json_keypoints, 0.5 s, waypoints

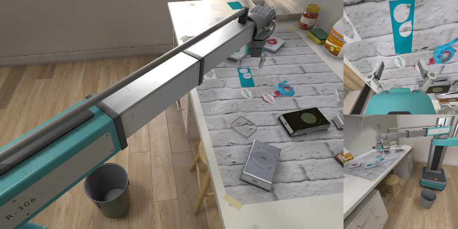R 655 -741 884, 0 0 -100, -18 -98 0, 70. Camera -92 -349 1447, 69 -8 -72, -13 -99 -2
{"arm": {"points": [654.8, -741.1, 1003.6, 663.2, -696.6, 883.7, 646.9, -784.9, 883.4]}}

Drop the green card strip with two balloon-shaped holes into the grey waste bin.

{"arm": {"points": [655.0, -741.3, 957.2, 663.4, -696.7, 837.4, 647.1, -785.1, 837.1]}}
